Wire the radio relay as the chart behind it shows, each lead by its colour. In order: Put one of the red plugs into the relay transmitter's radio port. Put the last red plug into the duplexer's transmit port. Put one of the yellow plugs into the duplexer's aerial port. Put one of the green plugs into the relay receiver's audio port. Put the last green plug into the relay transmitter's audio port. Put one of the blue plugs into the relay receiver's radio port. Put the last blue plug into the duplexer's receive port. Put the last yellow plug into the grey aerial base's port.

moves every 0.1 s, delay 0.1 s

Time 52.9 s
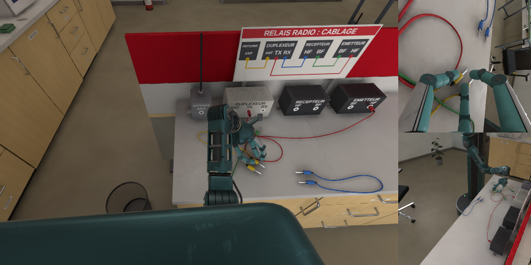C552 R552654346558569457476464410024t500479653i517510652m483510653e513628292 E586552

R500505500t500503500i498499500m503498500
R500503500t500505500i496498500m505497500
R500503499t500505500
Rt500506500i496498500m504498500
R500500500t500503499i497498499m503498499
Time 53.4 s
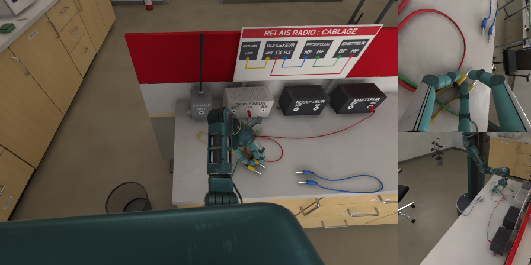C552 R552657345558569457476464410015t500484653i514508652m487508653e513628291 E586552

Rt500506497i494496497m507496496
R501500500t500505498i495497498m507496497
R507499497
R513498493
R518498487500495500500
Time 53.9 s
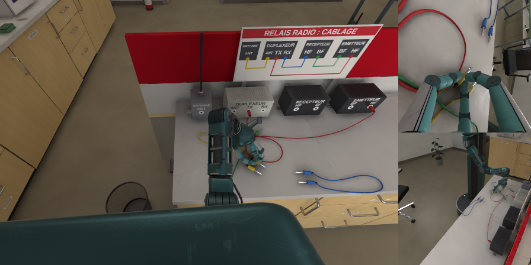C552 R554656345558569457476464410008t500486653i508505650m488507653e514629290 E586552

R521499484500490500500m506496497
R521500482500488500500t500505498
R520500481500487500500i499499499
R520501480500486500500
R519500480500486500500
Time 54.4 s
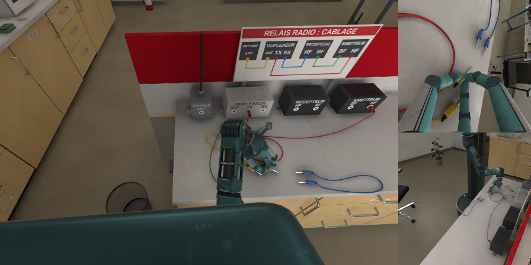C552 R565656336565570469494464407008t500486653i508504650m488507653e518637277 E586552

R515500484499489500500
R510500489499492500500t500504498m505497497
R505499494t500501499m502499499
Rt500499500i501500500m499500500
R500499500500500499500t500499500i502501500m499501500
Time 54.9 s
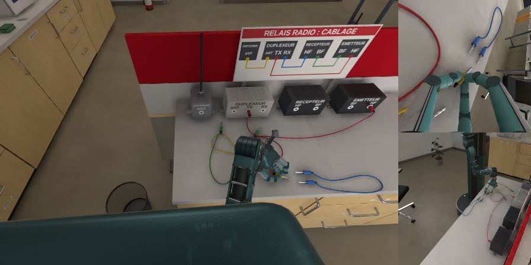C552 R571656330568570479508463407008t500485653i507504650m488507653e519641270 E586552

R500498500t500498500m498501500
R500498500t500498500i503502501m498501500
R499496500t500495500i506503501m495503500
R496489502500501499500i507504502
R490482504499503498500i506504502
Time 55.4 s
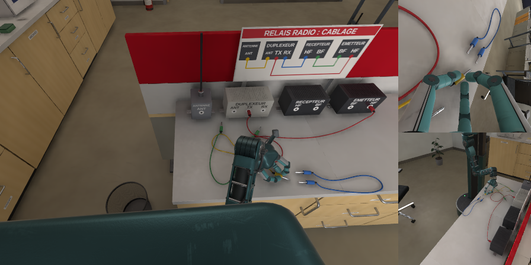C552 R571654330569569479508463407017t500481653i511507650m484509653e519640271 E586552

R478483509499504497500
R468488513499504496500i503502501
R470493511499503496500
R479496508499503497500
R490498504
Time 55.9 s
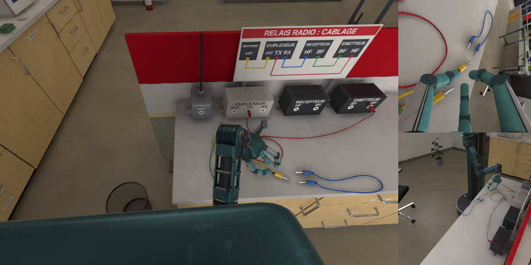C552 R558648335572564473500461408024t500479653i517510652m482510653e513637278 E586552

Rm501500499
hold
hold
hold
R509501499499502498500
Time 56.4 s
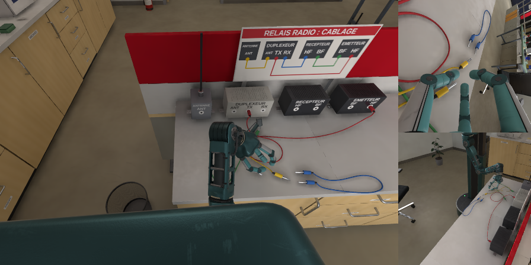C552 R557647336572564472499461408024t500479653i517510652m483510652e513637278 E586552

R518503499498505496500
R525505498498507495500
R527506498498507494500
R523506498498506495500
R516507498498504497500
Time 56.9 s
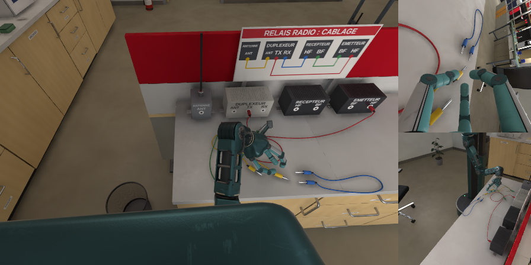C552 R569650334573556462485458410024t500479653i517510652m483510652e516636280 E586552

R508509498
R503509498
R500507499
R500504500
R500504500
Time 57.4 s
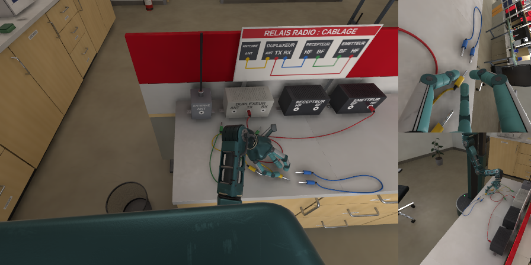C552 R571653334573555460483458411024t500479653i517510652m483510652e517636279 E586552

R500506500
R501506502
R502507505m498501501
R503507507
R504508508m493504504
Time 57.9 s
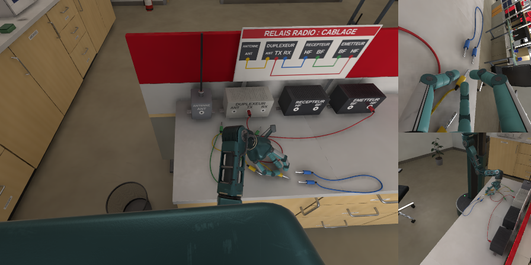C552 R572655336574555460483458411019t500479653i517510652m489507649e517636281 E586552

R504508508m491505505
R504506507m488507506
R502501504m484509508
R500494501m482510508
R498489500501500501500m482510507
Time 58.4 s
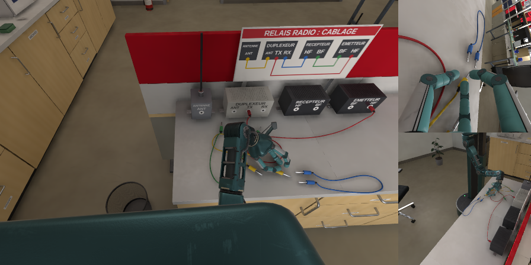C552 R573654338573555460483458411021t500479653i517510652m486508651e518634283 E586552

R494486502502500502500m485509505
R483486508503500504500
R473487514503500506500m503498499
R473490513503500506500m509495497
R479494510502500504500m510494496
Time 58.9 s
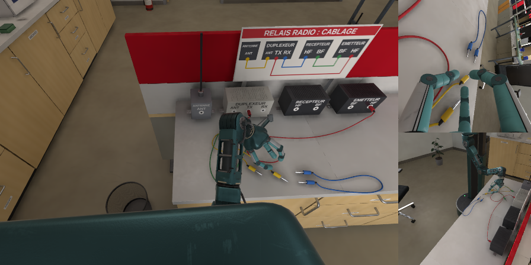C552 R564648342569562463487461409029t500479653i517510652m476514655e516631287 E586552

R489498505501500502500
hold
hold
hold
hold
R503502494499503499500t500503499i498499500m502499500
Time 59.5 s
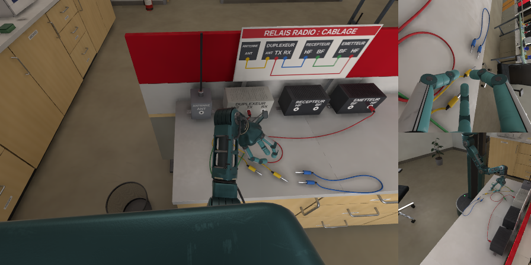C552 R561647344568564464487461409024t500479653i517510652m482510652e515630288 E586552

R507505488498506497500t500504499i497498499m503498499
R510509482497510495500t500506498i494497498m506497498
R512511479497512494500t500501500i499500500m501500500
R510514483497511495500t500503499i496498499m504498499
R507515490498508497500t500498501i502501501m498501501
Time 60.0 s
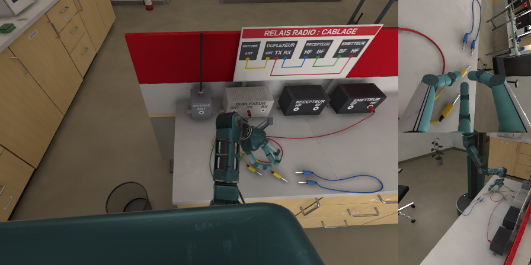C552 R565651336566557451471459414016t500484652i514508651m486508651e516632286 E586552

R504514495499504498500i502501501
R502511498
R500508499
R500504500t500502500i498499500m501499500
R500504500t500505500i496498500m503499501
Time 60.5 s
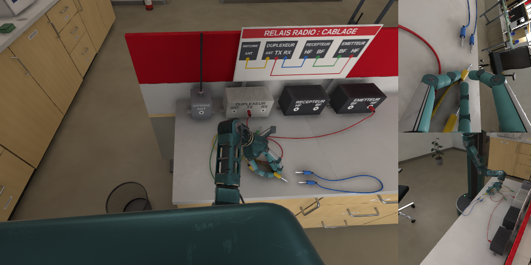C552 R567657334564555447465459416018t500482652i515509652m486508651e516632286 E586552

R500504500
Rt500505500i496498500m502499501
R500502500t500501500i499500500m499501501
R500502500t500503498i496498498m503498498
Rt500504497i495497497m504498497
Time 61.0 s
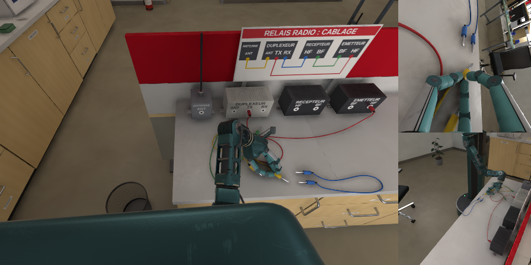C552 R567658334564555447466458416008t500487653i511506652m490506652e516632286 E586552

Rt500505498i494497497m505497497
R500501500
R500497500
R500492500
R499483500i500500501m503498498
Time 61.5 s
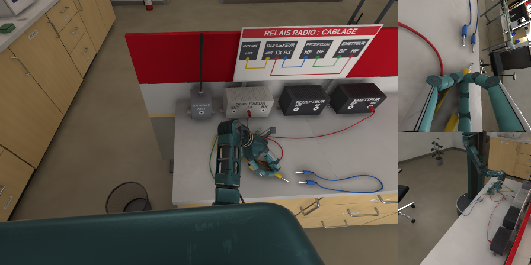C552 R567657334564555447466458416003t500489652i506504649m491505651e516632286 E586552

R499476501t500502499i501501501m502499499
R498477506
R496482509t500503499
R497490507m503498499
hold
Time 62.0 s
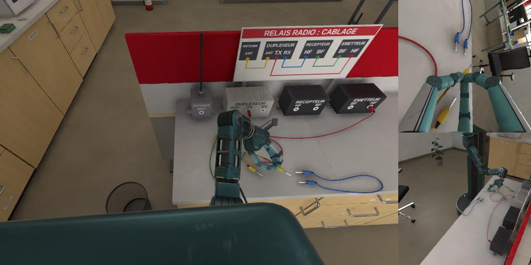C552 R565647336564555447466459416004t500489652i507504650m490506651e516629290 E586552

hold
hold
R500494499500495500500
R499488499500489500500
R498479499500481500500
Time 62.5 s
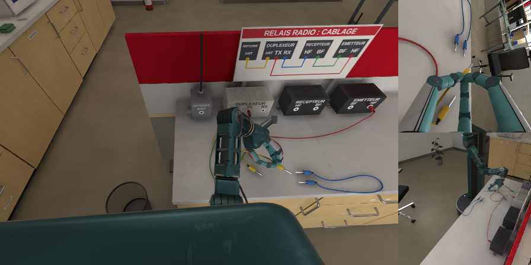C552 R565645336567555450470458414004t500489652i507504650m491505652e515630288 E586552

R497472499500475500500
R495470503500472500500
R491472508499471500500
R486479515499470500500
R483487521499470500500
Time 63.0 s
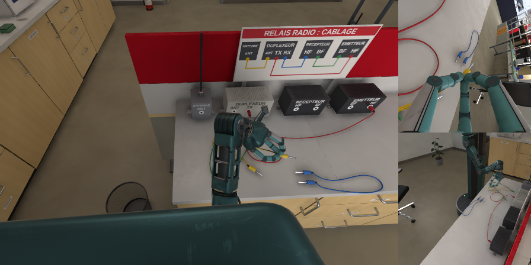C552 R562631340582555487513458410004t500489652i507504650m491505652e514635282 E586552

R481493524500470500500
R481497524500470500500
R481500524500470500500
R481501524500470500500i499499499m504498498
R482503524500470500500m503498499
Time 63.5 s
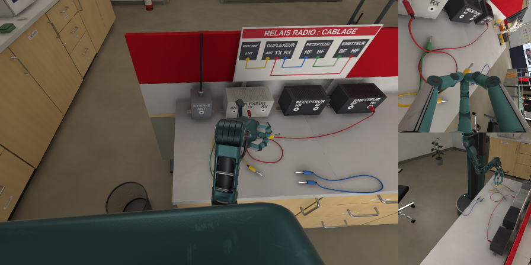C552 R552628354577555532559458431004t500489652i507504650m491505652e514637278 E586552

R482504525500470500500m504498498
R483506525500470501500t500504498
R484508525500470501500
R486513525500469501500
R489517523500469500500i498499500m505497498
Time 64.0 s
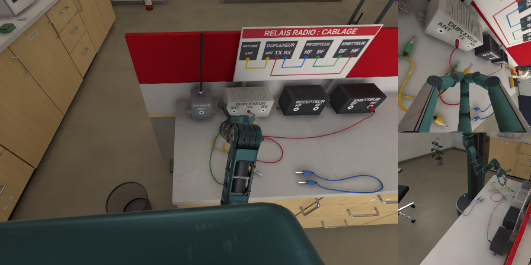C552 R542632368548555568587458473003t500489652i506504650m491505652e520637277 E586552

R493522520500470500500t500505498
R496526517500471500500t500504498i499500500m504498498
R499525513500473501500t500503499m503498498
R501522510500477501500
R501516507500484500500
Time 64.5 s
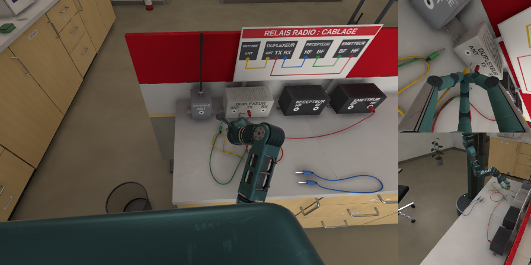C552 R538644378508555583589459519003t500489652i506503650m491505652e528634279 E586552

R500510505500490500500
R500504502500495500500
hold
hold
hold
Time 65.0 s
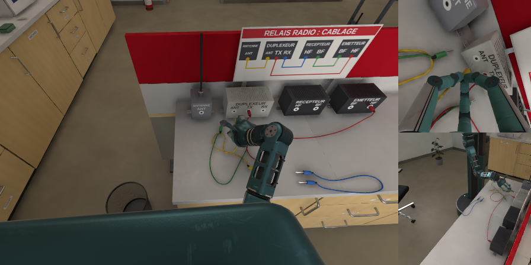C552 R538648380497555583586459531003t500489652i506503650m491505652e530633281 E586552

hold
R500500503
R500501507501500500500
R500501510502500500500
R500500511502501500500
R500499509502501500500
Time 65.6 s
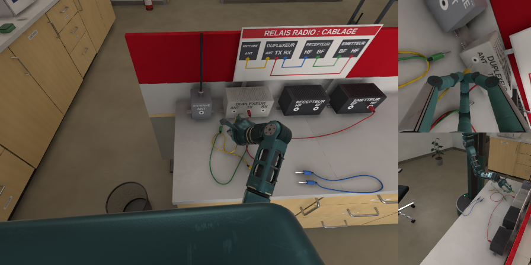C552 R538648384497554584586458530003t500489652i506503650m491505652e531631283 E586552

R499500507
R499500506
R499500505
R500500505
R500500505
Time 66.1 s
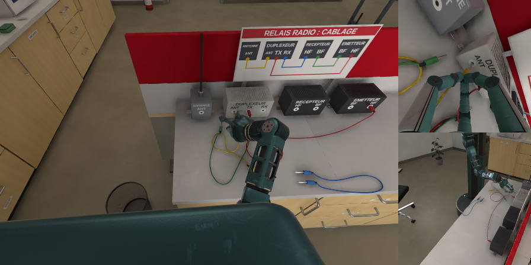C552 R538648387497553585586458529003t500489652i506503650m491505652e531630285 E586552

R500499505
R500499503
R500500501
hold
R500500500
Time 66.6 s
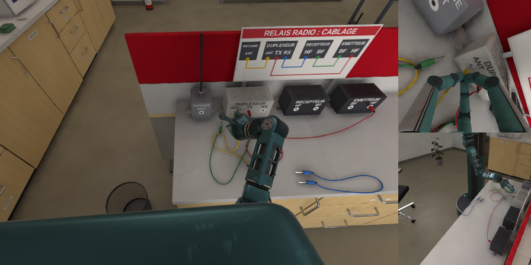C552 R538648389497553585586458529003t500489652i506503650m491505652e531629286 E586552

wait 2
R500500503
R500500506
R499499508
R499499510
R499499512
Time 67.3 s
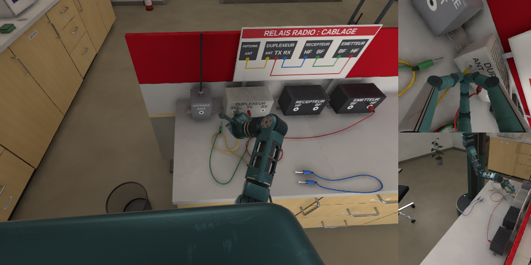C552 R538648391497553585586458529003t500489652i506503650m490506652e531627289 E586552

R499501512
R500499512t500504498m505497498
R500499514i499499500
R499499515t500505498i498499499m506496497
R499500515
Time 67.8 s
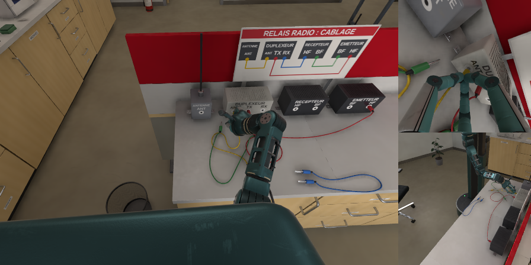C552 R538648395497553584586458529002t500489652i506503650m490506652e531625292 E586552

R500500511
hold
hold
R500500502
R500499498
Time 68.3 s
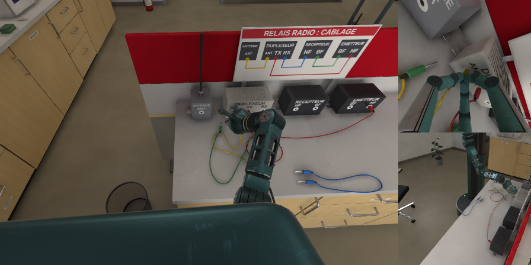C552 R538648395497553585586458529002t500489652i506503650m490506652e531625292 E586552

R500499498t500501499i502501500m503498498
R500498499t500495500i507504502m497502500
R500496499t500491500i511506502m493504500
R500495498t500496501i506503502m497502501
R500494497t500494501i507504501m494503501
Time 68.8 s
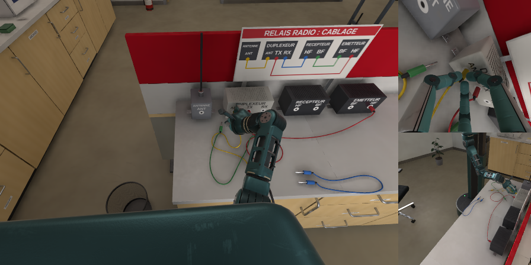C552 R538647394497553585586458529016t500483652i514508652m486508652e531625291 E586552

R500493495
R501492491498499500500t500497500
R501491486497499499500
R501491484497499499500
R501494484497499500500
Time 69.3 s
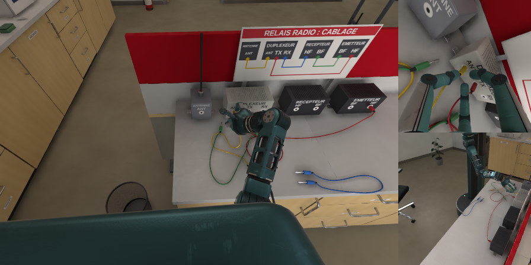C552 R538642388497556583585458531024t500480653i518510652m483510652e532627289 E586552

R501495488
R500497492499500500500
R500499496499500500500
hold
hold
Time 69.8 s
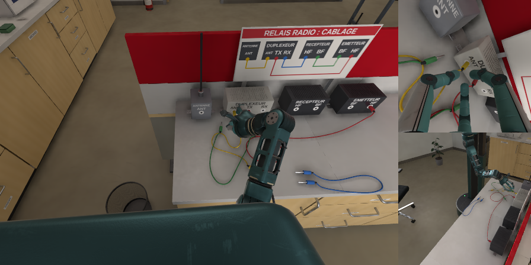C552 R538641384496557582585459533024t500480653i518510652m483510653e532628287 E586552

hold
hold
R499495494500501500500
R497491488499503500500
R487493479499506500500
R475499473498508500500
